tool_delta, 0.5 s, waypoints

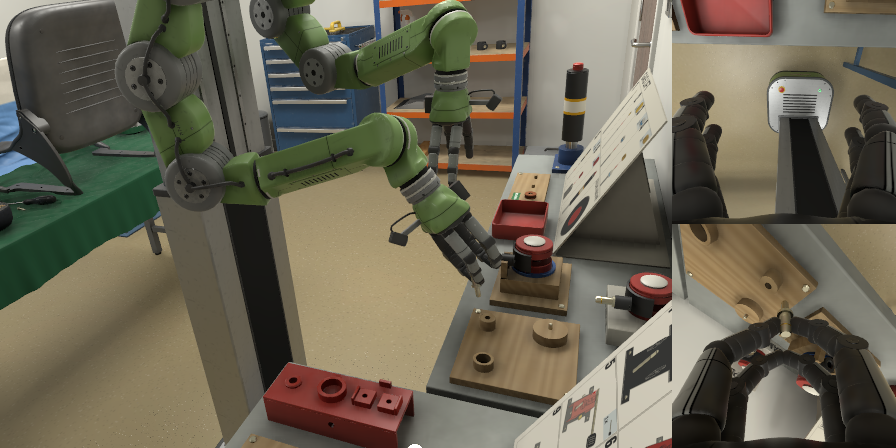R 184 446 718, 53 81 -25, -18 40 90, 4, tips 19 -8 146, 18 12 146, -18 3 145, -18 -6 145. L 188 368 985, 0 100 0, -42 0 -91, 126, tips 18 74 147, 18 -74 147, -18 -74 147, -18 74 147. Base. Camera 536, -5 43 90, 99 11 0

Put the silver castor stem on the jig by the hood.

R494541491513493419496t500534476i500452462m500457461r500544462 L500500500 B500500500
